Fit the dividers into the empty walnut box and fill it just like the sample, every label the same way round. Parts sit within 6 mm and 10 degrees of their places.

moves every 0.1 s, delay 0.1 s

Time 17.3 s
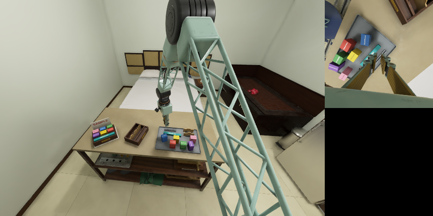C538 R517683423508600503466499594017e526501355

R561500505499519502500
R561500505499519502500
R560502505499518502500
R556506505500517502500
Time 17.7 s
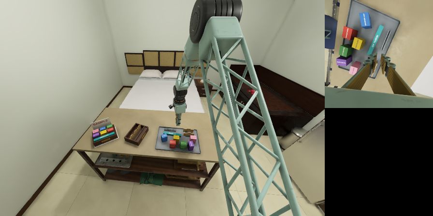C538 R544683425503600500495500600017e546501359

R546510504500514502500
R535513503500510501500
R520514502501506500500
R509513501501503499500
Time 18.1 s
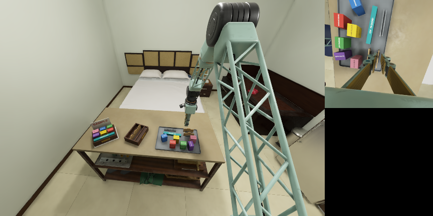C538 R560688427499600499511501599017e559505362

R502507500
hold
hold
hold
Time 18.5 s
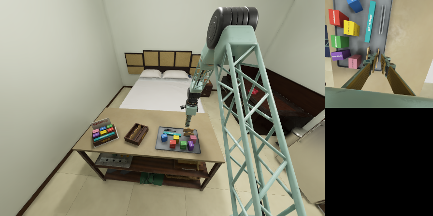C538 R561690427500600500512500599017e559506363

R499510498
R498519496500499500500
R498527497
R499528499
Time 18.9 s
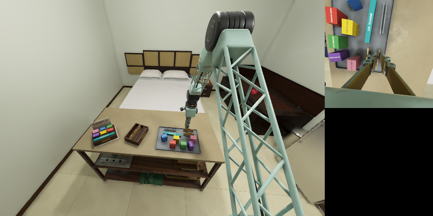C538 R560697426500600500511500599017e559510367

R500523500
R500516500
R500507500
hold
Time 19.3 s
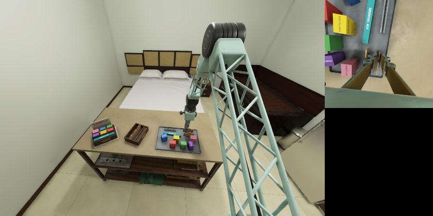C538 R560705426500600500511500599017e559516370

hold
R500500500500500500483
hold
hold
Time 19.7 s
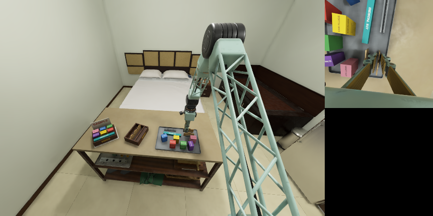C538 R560705426500600500511500599011e559516370

hold
hold
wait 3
R500489500
R500477500
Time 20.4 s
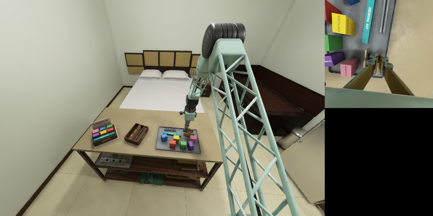C538 R560704426500600500511500599004e559515369

R500464499
R499459500
R496462500
R490469501
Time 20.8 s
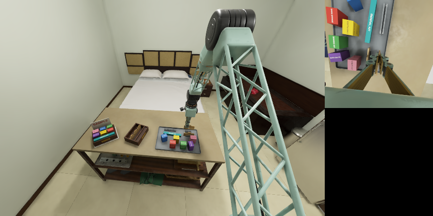C538 R560688426500600501511499599004e558503361

R473479501499502499500
R456484501499503499500
R445492500500503499500
R441497501500503500500
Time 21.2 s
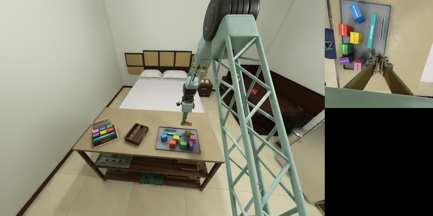C538 R546679426501600500515500599004e546499357

R440499500500503502500
R440500500500503502500
R440500501500503502500
R439500501500503502500
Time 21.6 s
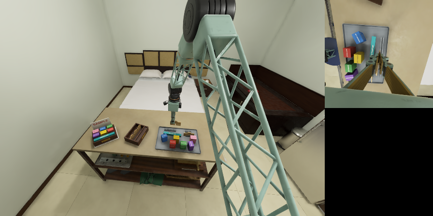C538 R519679426502600500519499598004e529500356

R440501500500503502500
R440501500500504502500
R440500501500504502500
R440500501500503502500
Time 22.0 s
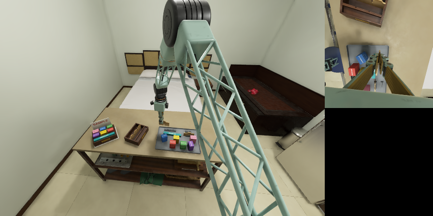C538 R493679426502600499525500597004e513504354

R440500501501503502500
R440501501501503503500
R440500500501503504500
R440502500501503504500
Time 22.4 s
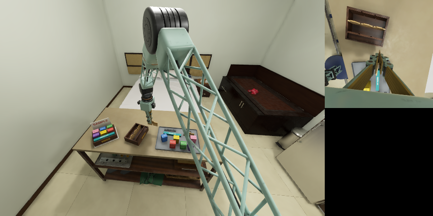C538 R466679426501600500530500596004e498509352

R442504500502503504500
R445507501502503504500
R456512501501503504500
R467517501501502504500
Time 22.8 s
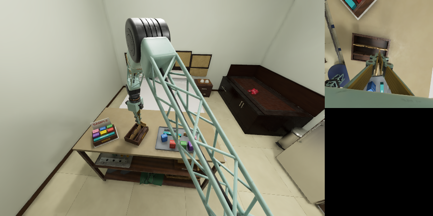C538 R442681426498600501534500594004e485517351

R481516501
R492513501
hold
hold
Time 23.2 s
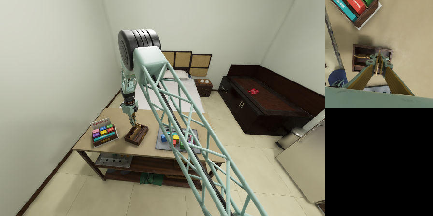C538 R434687426496600502536500593004e482521352

R501500500
hold
hold
hold
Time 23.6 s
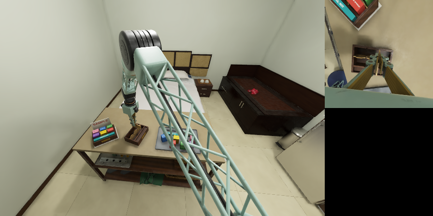C538 R434688426495600502536500593004e483521353

R501501500
R501504500
R500506500500501500500
R500506500
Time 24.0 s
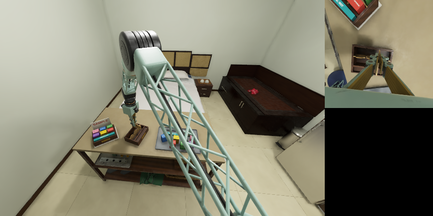C538 R434689426495600502536500593004e482521353

R500504499
R500503499
R500504500
R500504501
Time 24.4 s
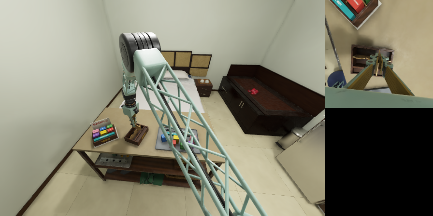C538 R434691426495600502536500593004e482522353

R501503500
R501502499
R500503500500500498500
R499504501499500497500
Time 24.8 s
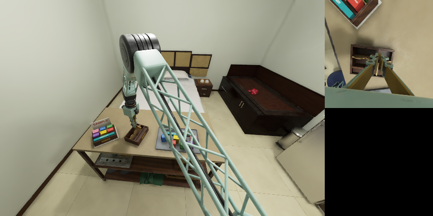C538 R435692426496600502536500593004e481524354

R499505501499500497500
R499505500499500497500
R499506500
R499507500
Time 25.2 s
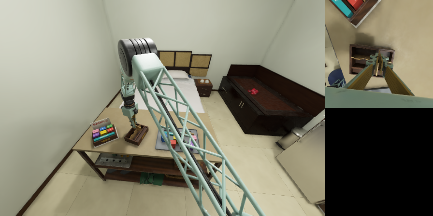C538 R434695426500600500536500593004e479527355

R499505500
R500504500
R500505500
R500506500
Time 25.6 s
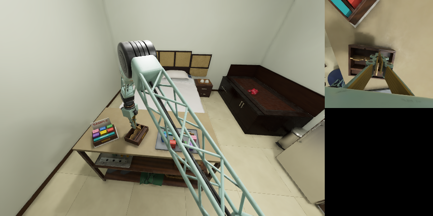C538 R434697426500600500536500593004e479529355

R500506500
R500506500
R500506500
R500506500
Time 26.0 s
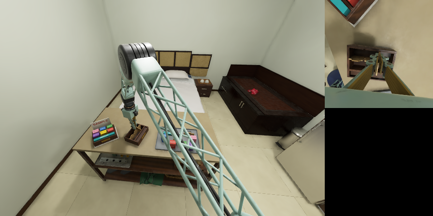C538 R434700426500600500536500593004e478530356

R500505500
R500506500
R500506500
R500505500
